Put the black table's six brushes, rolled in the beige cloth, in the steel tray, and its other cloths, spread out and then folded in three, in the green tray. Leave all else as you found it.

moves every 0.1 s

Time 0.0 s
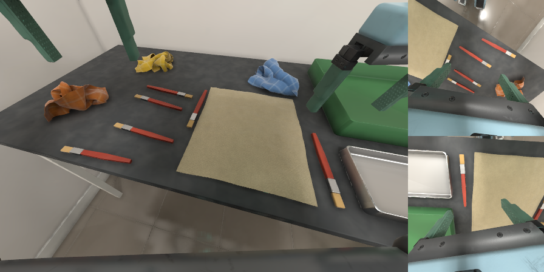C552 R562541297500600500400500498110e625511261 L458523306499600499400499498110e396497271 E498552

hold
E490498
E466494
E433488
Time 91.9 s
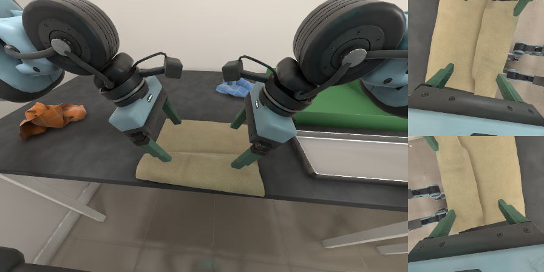C546 R517562300467594513511490599097e607514268 L481562304535594506490510401097e388517283 E506546

R489513484494500501500 L501513483494500500500
R490514484494500501506 L501514483494500500506
R492514487495500500500 L501514487495500501500
R495514491496500500500 L501514491497500501500
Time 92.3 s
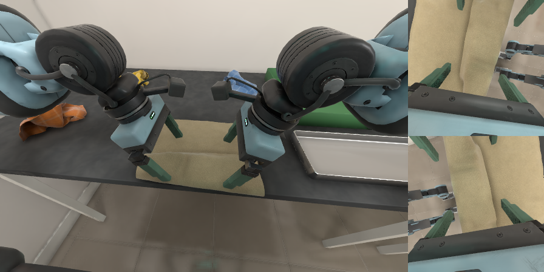C546 R512568294466594505511498599109e605517271 L482567297534594498490502401109e387519284 E506546

R497513496 L500513496498500500500
R499512499 L500512499
R500511500 L500512500
R500512500e500503501 L500512500
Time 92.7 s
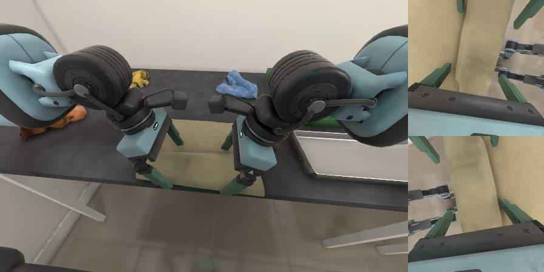C546 R511574292466594504511500599109e605520272 L482573296534594496490500401109e387522285 E506546

R500511500e500502501 L500511500e500502500
R500509501e500503501 L500509500
R500507501 L500507500
R500505500 L500505500
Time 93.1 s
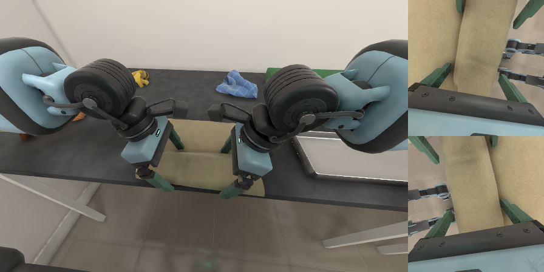C546 R511577293466594504511500599109e605521272 L482577296534594496490500401109e387523285 E506546

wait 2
L500500500
hold
R500500500500500500497 L500500500500500500497
L500500501
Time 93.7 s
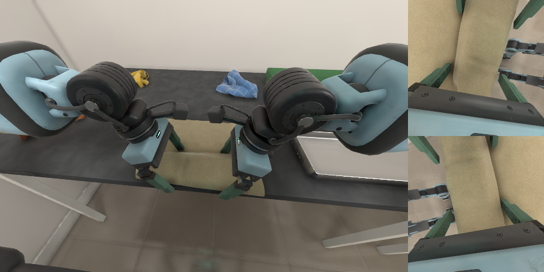C546 R511578292466594504511500599106e605521272 L482578296534594496490500401106e387523285 E506546

R500500501500500500497 L500500501500500500497
R500500503 L500500502
R501500503500500500497 L500500503500500500497
R501500504 L501500504
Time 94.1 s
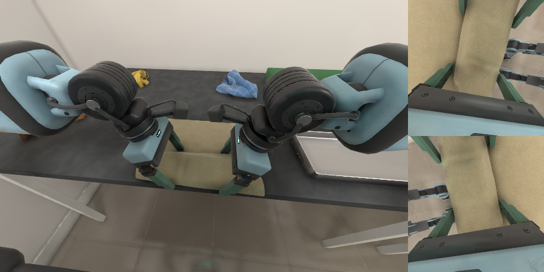C546 R512578293466594504511500599100e605521272 L482578297534594496490500401100e387523285 E506546

R501500505500500500497 L501500504500500500497
R500500505 L500500504
R500500505500500500497 L500500505500500500497
R500500506 L501500506
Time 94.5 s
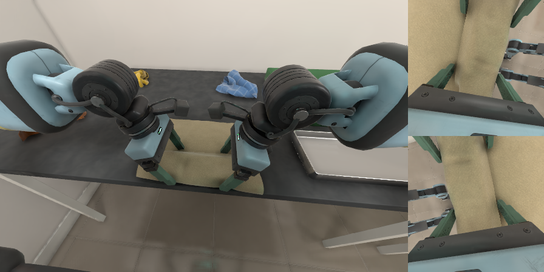C546 R512578296466594504511500599094e605522273 L482578299534594496490500401094e388524285 E506546

R501500506500500500497 L501500506500500500497
R501500506 L500500505
R501500506500500500497 L500500505500500500497
R500500506 L501500505
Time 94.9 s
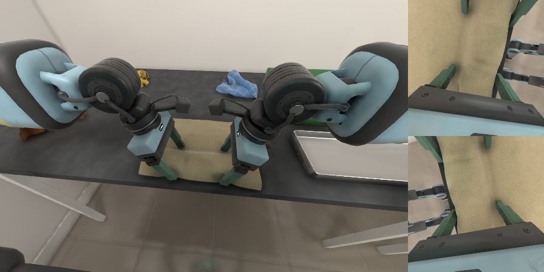C546 R512578298466594504511500599088e604522273 L482578301534594496490500401089e389524286 E506546

R500500505500500500497 L501500505500500500497
R500500504 L500500504
R501500504500500500497 L500500504500500500497
R501500504 L500500504
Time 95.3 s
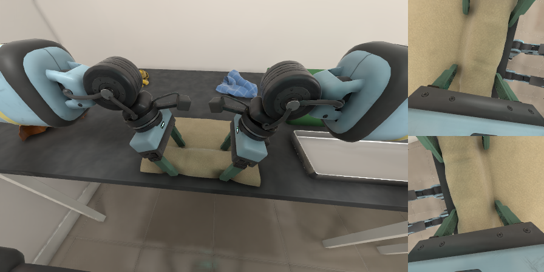C546 R512578300466594503511500599082e604523273 L483578303534594496489500401083e389524287 E506546

R500500503500500500497 L500500503501500500497
R500500502 L500500502
R500500502500500500497 L500500502500500500497
hold
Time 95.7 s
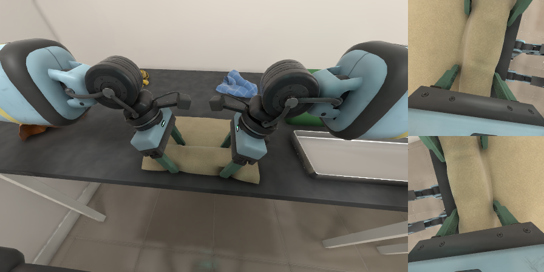C546 R512578301466594503511500599077e604523274 L483578304534594497489500401077e389525287 E506546

R500500500500500500497 L500500500500500500497
hold
R500500500500500500497 L500500500500500500497
hold
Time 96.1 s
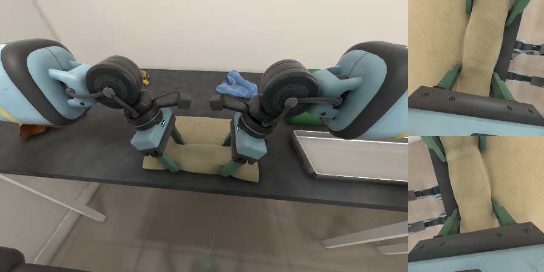C546 R512578301466594503511500599071e604523274 L483578304534594496489500401071e389525287 E506546

R500500500500500500497 L500500500500500500497
hold
R500500500500500500497 L500500500500500500497
hold
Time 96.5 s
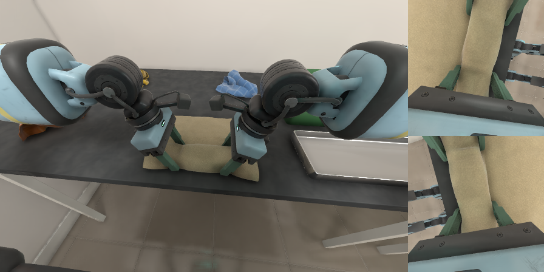C546 R512578301466594503511500599067e604523274 L483578304534594496489500401067e389525287 E506546

R500501500500500500497 L500500500500500500497
hold
R500501500500500500497
L500501501500500500497
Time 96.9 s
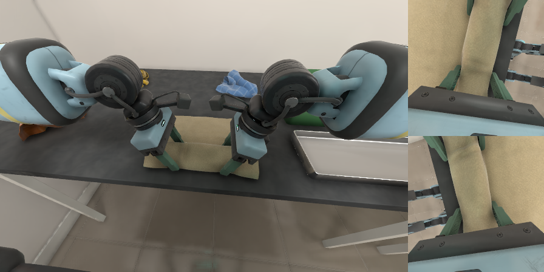C546 R512578301466594503510500599065e604523274 L483577304534594496489500401065e389525287 E506546

R500501500500500500497
R500501500500500500497 L500501500500500500497
hold
R500501500500500500497 L500501500500500500497
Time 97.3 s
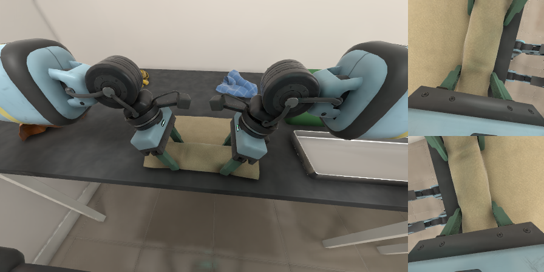C546 R512578301466594503510500599064e604523274 L483577304534594496489500401064e389525287 E506546

hold
L500500500500500500497
hold
L500501500500500501497
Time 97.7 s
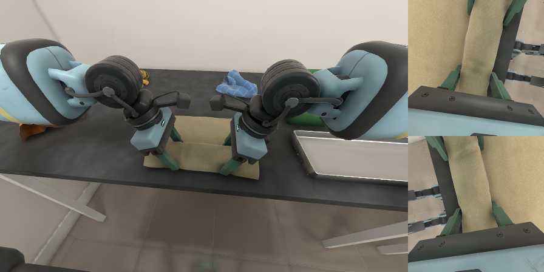C546 R512578301466594503510500599064e604523274 L483577304534594496489500401062e389525287 E506546

hold
L500501500500500500497
hold
hold
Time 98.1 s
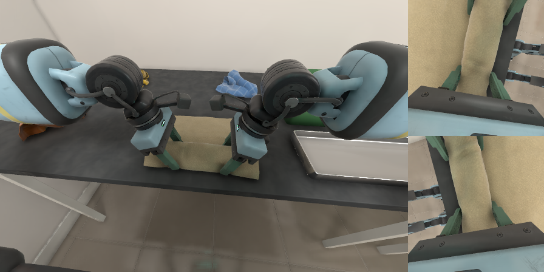C546 R512578301466594503511500599064e604523274 L482577304534594496489500401060e389525287 E506546

R500501500500500500490 L500501500500500500490
R500501500500500500490 L500501500500500500490
R500501500500500500490 L500501501500500500490
R500500500500500500490 L501499501501500500490
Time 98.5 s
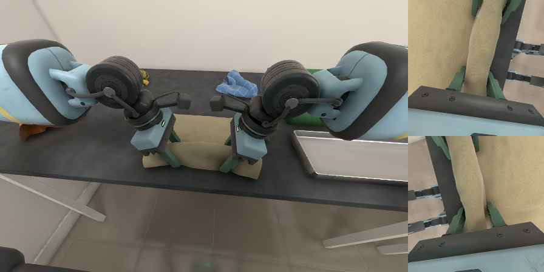C546 R512578301466594504510500599047e604523273 L482578304534594496489499401040e389525287 E506546

R500500500500500500490 L501499500501500500491
R500500500500500500490 L500500500500500500500
R500500500500500500494
hold
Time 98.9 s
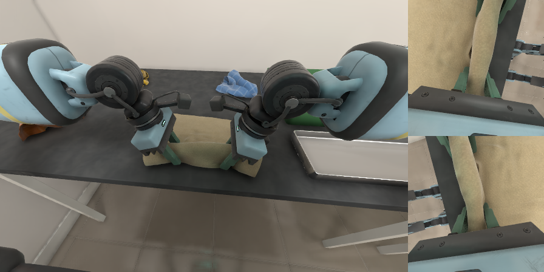C546 R512578301466594504510500599032e604523273 L483578304534594496489500401031e389525287 E506546

hold
hold
hold
hold
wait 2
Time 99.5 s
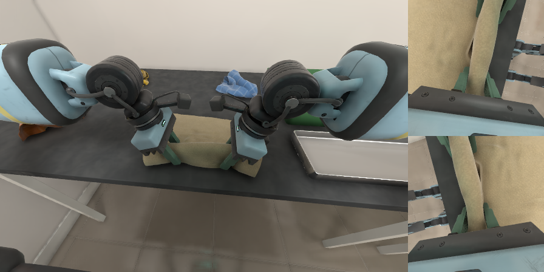C546 R512578301466594504510500599032e604523273 L483578304534594496489500401031e389525287 E506546

R500500500500500500505 L500500500500500500506
hold
hold
hold
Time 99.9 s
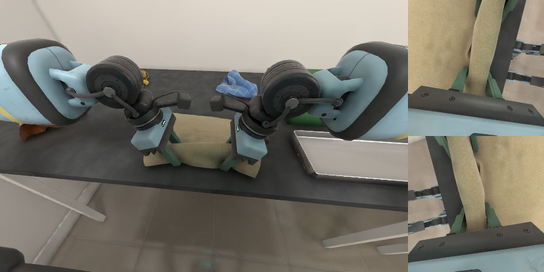C546 R512578301466594504510500599037e604523273 L483578304534594496489500401037e389525287 E506546

hold
hold
hold
hold
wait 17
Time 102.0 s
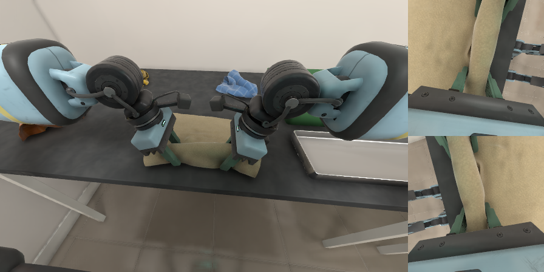C546 R512578301466594504510500599037e604523273 L483578304534594496489500401037e389525287 E506546

hold
hold
hold
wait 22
R500500500500500500505 L500500500500500500505
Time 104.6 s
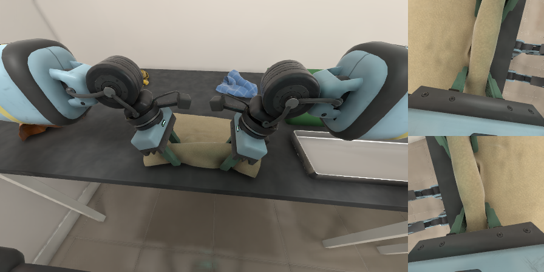C546 R512578301466594504510500599039e604523273 L483578304534594496489500401037e389525287 E506546

hold
hold
hold
hold
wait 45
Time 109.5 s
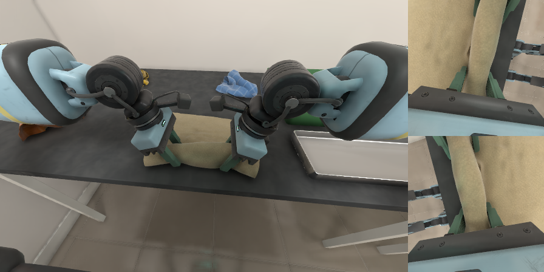C546 R512578301466594504510500599042e604523273 L483578304534594496489500401042e389525287 E506546

R500500500500500500505 L500500500500500500505
hold
hold
hold
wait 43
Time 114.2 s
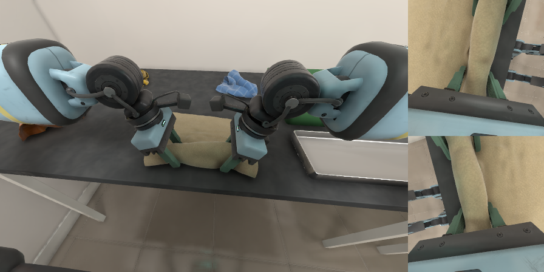C546 R512578301466594504510500599047e604523273 L483578304534594496489500401047e389525287 E506546

hold
hold
hold
R500500500500500500505 L500500500500500500505
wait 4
R501496500 L499496500
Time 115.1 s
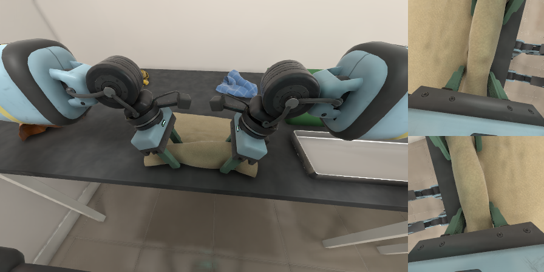C546 R512578301466594504510500599052e604523273 L483578304534594496489500401052e389525287 E506546

R502491500 L498491500
R504485500500500499500 L496485501
R506480499 L494480501500500501500
R507477499500500499500 L493477501500500502500
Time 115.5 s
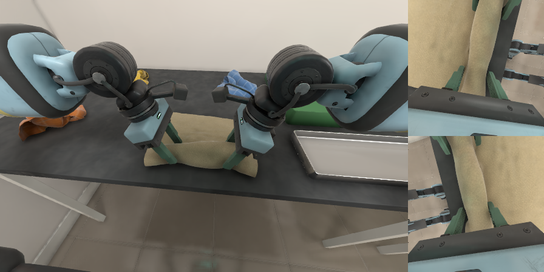C546 R514572301467594504510500599052e605520272 L481572305534594496489500401052e388522285 E506546

R508477500 L493476501
R508479500500500498500 L492480501500500502500
R507484500499500498497 L492484502500500502497
R508488504499500497500 L493488506500500503500
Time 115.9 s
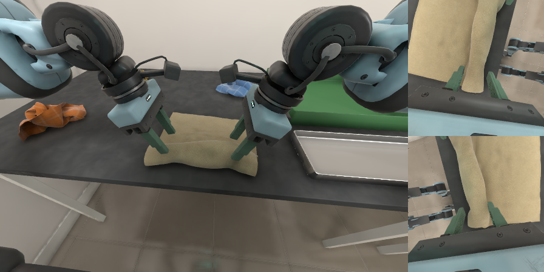C546 R518563301469595503511500599049e606517270 L478562305531595497489500401049e388519284 E506546

R510492509499500495497 L493492511500500505497e504491500
R511494517499500493500e491490502 L492494519501500507500e511490504
R512495523499500491497 L492495525501500509497e516490507
R513495528500500490500 L493496530501500510500
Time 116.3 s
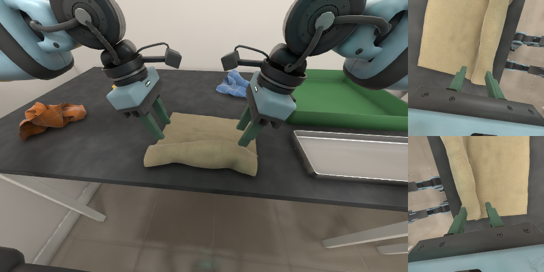C546 R522560308479598502511501599043e602513271 L474559313521598497489500401043e392515285 E506546

R513496530500500490497 L493497532501500510497
R510497530499500491500 L495498531501500509500
R508499528499500493500 L497499529501500507500
R506503526500500495500 L499503527501500506500
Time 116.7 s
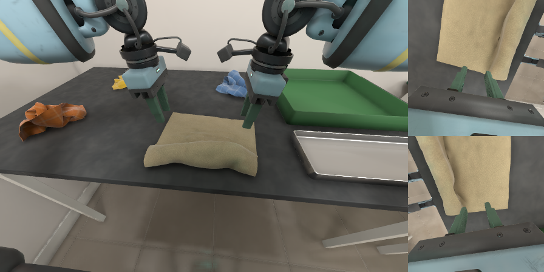C546 R527559321492600500510501599040e594512275 L472558327508600498489499401040e401513290 E506546

R505507526500500496500 L501507526501500504500
R504513526500500496500 L502513526501500503500
R503517526500500497500 L501518527501500503500
R503519525500500498500 L501520525501500503500
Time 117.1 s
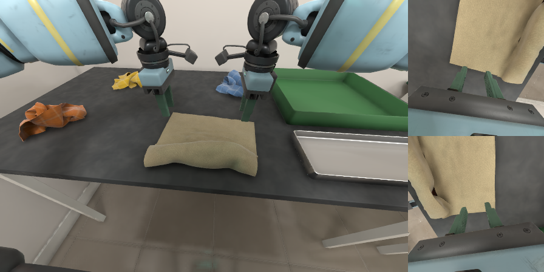C546 R529564332497600500510501599040e587515280 L473564338503600499489499401040e409516294 E506546

R503519522501500498500 L502519522501500502500
R502515516501500498500 L501515517e511505505
R501510511 L500510511500500501500
R501505506 L500505505
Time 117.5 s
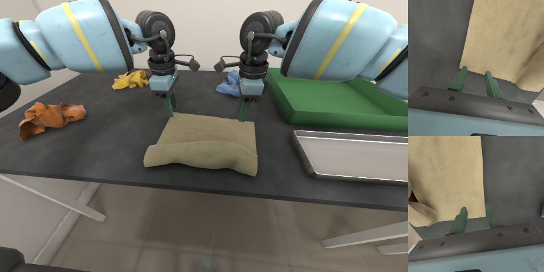C546 R530571340500600500510500599040e582519282 L473570346500600499489499401040e414518296 E506546

hold
hold
hold
R502502500500501500500 L502501503501501500500
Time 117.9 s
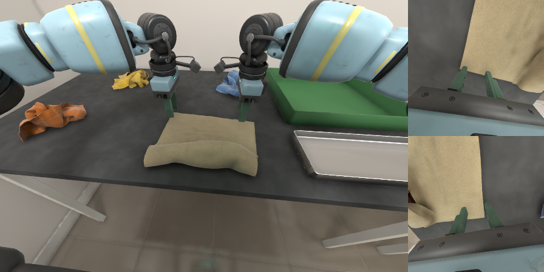C546 R531571340500600500511500599040e582519282 L473571346500600500489500401040e415519296 E506546

R504504500500503500500 L505504506501502500500
R507508500500504500500 L508508509500504500500
R509510501500505500500e507501498 L508510510500505500500
R509510501500505500500 L507510509500504500500
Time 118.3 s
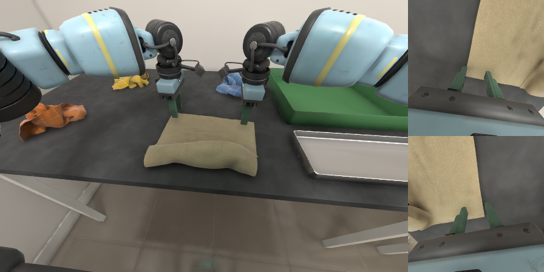C546 R534575341500600500517500599040e584520282 L476575350500600500483500401040e419521298 E506546

R506509501500503500500 L505510507500503500500
R503510500 L503510504500502500500
R501510500500501500500 L501510501
R500508500 L501508500
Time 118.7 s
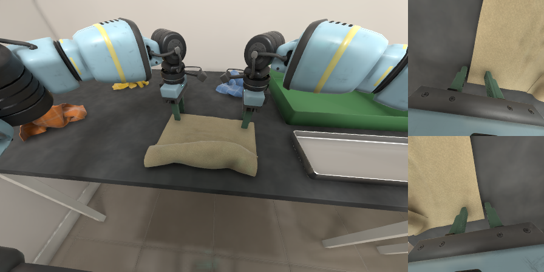C546 R535580341500600500519500598040e585522282 L478579352500600500481500402040e421524299 E506546

R500506500 L500506500
R500504500
hold
L500502500
hold
hold
R500502500
R500503500
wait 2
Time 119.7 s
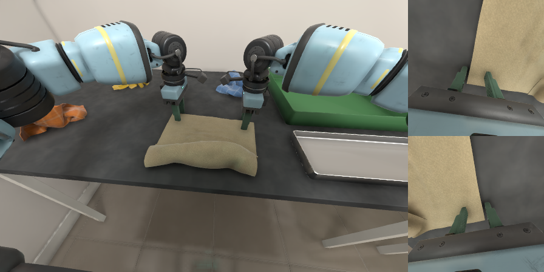C546 R535581341500600500519500598040e585523282 L478580352500600500481500402040e421524299 E506546

R500503500500500500495 L500502500500500500494
hold
hold
hold
R500503501500500500497
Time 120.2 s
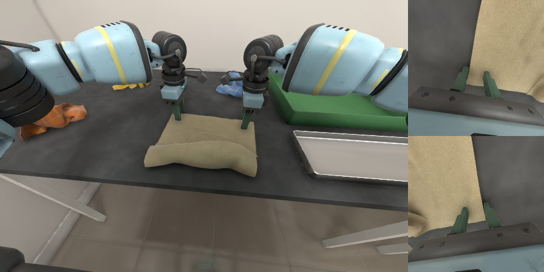C546 R535581341500600500519500598035e585523283 L478580352500600500481500402034e421524299 E506546

R500503501500500500496
R500503501501500500497 L500502501500500500495
hold
hold
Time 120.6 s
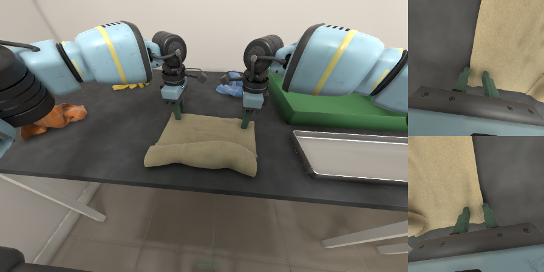C546 R535581341499600500519500598029e586523283 L478580352500600500481500402029e422524299 E506546

hold
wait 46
R501503501500500500494 L500502500500500500494
hold
R500502501 L500502501
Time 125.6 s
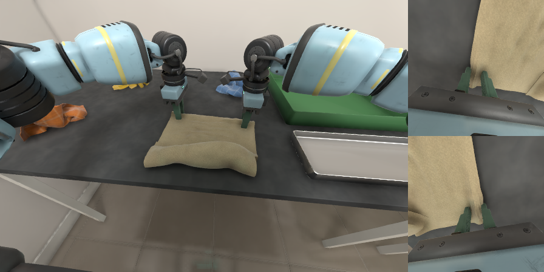C546 R535581341499600500520500598024e586523283 L478580352500600500481500402023e422524299 E506546

hold
R500502501500500499494 L500502501500500500494
hold
hold
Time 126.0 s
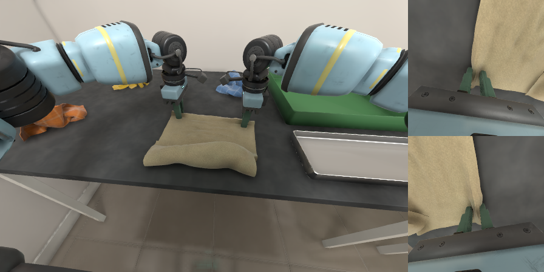C546 R535581341500600500520500598018e585523283 L478580352500600500481500402017e422524299 E506546

hold
R500502502500500500494 L500501501500500500495
hold
hold
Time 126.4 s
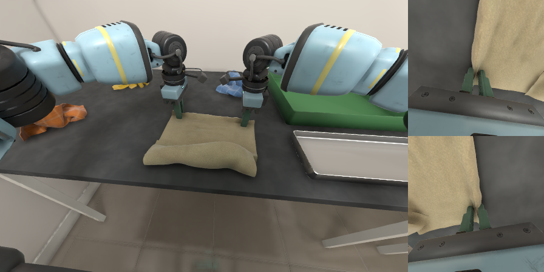C546 R535581341500600499520501598012e585523283 L478580352500600500481500402013e422524299 E506546

hold
R501502501501500500494 L500501501500500500494
R501502501501500500494 L500501501500500500494
L500501501500500500495
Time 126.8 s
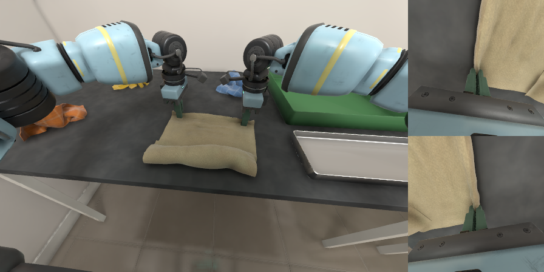C546 R535581341500600500520500598003e585523283 L478580352500600500481500402004e422524299 E506546

hold
hold
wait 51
R500499503500499500500 L500498502
R499495506 L499496505500499500500
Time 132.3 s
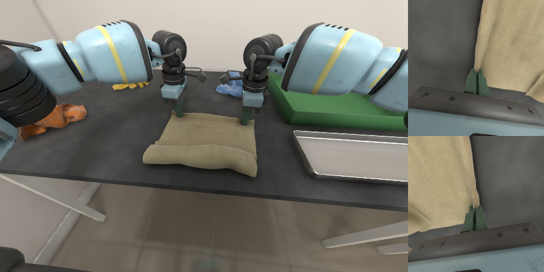C546 R535580342500600500519500598003e585523283 L478579353500600500481500402002e422524299 E506546

R499492508500499500495 L499493507
R499491510500498500500 L499493508500499500500
R499494513 L499494510500498500500
R499497515500498500500 L498497511500498500500
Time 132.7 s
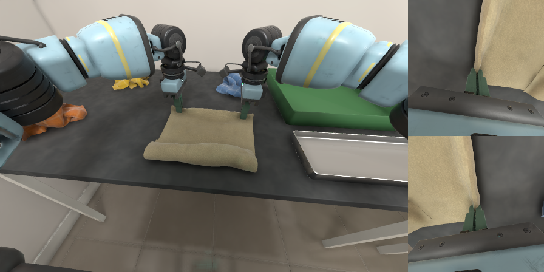C546 R535577346500600500517500599002e580523284 L477577356500600499483500401002e425524300 E506546

R499499517500498500500 L498499513501498500500
R498499519500498500500 L498499515501498500500
R498499520501497500500 L498500515500498500500
R499499520 L498500515500497500500
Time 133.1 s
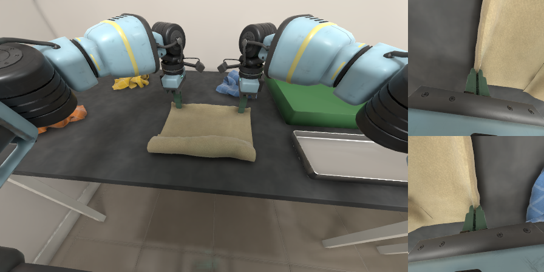C546 R534577355500600500513500599002e570525286 L476576363500600500487500401002e431525300 E506546

R499499518500498500500 L499499513
R499499516500498500500 L499498512501498501500
R499499512 L498499509
R500498507501499500500 L499498505500499500500
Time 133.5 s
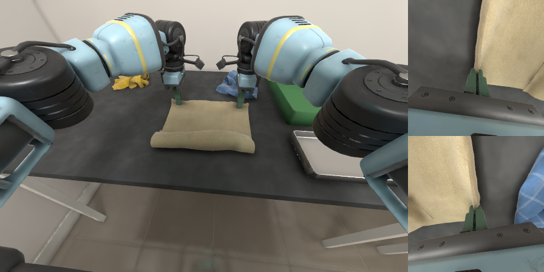C546 R534576361500600500511500599002e555528287 L476575368500600500489500401002e438526301 E506546

R500493502 L500493501
R500487498 L500488498
R500482495 L499482495
R500480494 L499480494
